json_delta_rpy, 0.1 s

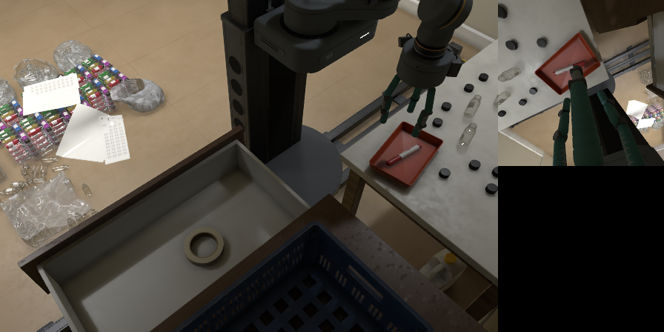R 386 5 792, 0 -1 -100, 27 -96 1, 76. Camera 724 -718 1551, -49 37 -79, 63 77 -3

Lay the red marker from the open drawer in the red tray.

{"done": true}
